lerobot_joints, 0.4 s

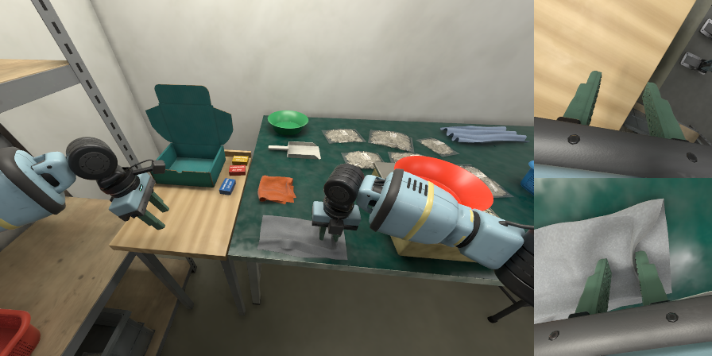R joints 100 29 -81 91 71 -91 66, 533 -145 15, 0 -5 -100, -8 -100 5, 28. L joints 98 65 -70 106 90 -80 -36, 503 315 96, 8 -26 -96, -96 -26 -1, 46. Torso joints 360. Base. Head 5 42. Camera 213 7 517, 74 6 -67, 9 -100 0
{"right_j1.pos": 100.0, "right_j2.pos": 29.3, "right_j3.pos": -81.4, "right_j4.pos": 91.4, "right_j5.pos": 70.9, "right_j6.pos": -91.4, "right_j7.pos": 65.8, "right_grip.pos": 25, "left_j1.pos": 98.1, "left_j2.pos": 64.8, "left_j3.pos": -69.7, "left_j4.pos": 106.1, "left_j5.pos": 89.8, "left_j6.pos": -79.5, "left_j7.pos": -35.9, "left_grip.pos": 42, "t1.pos": 359.7, "forward.pos": 0.0, "left.pos": 0.0, "turn_left.pos": 0.0, "pan.pos": 4.9, "tilt.pos": 42.1}

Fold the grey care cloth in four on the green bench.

{"right_j1.pos": 99.9, "right_j2.pos": 30.4, "right_j3.pos": -81.6, "right_j4.pos": 91.8, "right_j5.pos": 70.8, "right_j6.pos": -91.8, "right_j7.pos": 65.2, "right_grip.pos": 29, "left_j1.pos": 98.1, "left_j2.pos": 64.7, "left_j3.pos": -69.7, "left_j4.pos": 106.0, "left_j5.pos": 89.8, "left_j6.pos": -79.5, "left_j7.pos": -35.9, "left_grip.pos": 42, "t1.pos": 359.6, "forward.pos": 0.2, "left.pos": 0.2, "turn_left.pos": 0.0, "pan.pos": 4.9, "tilt.pos": 42.1}
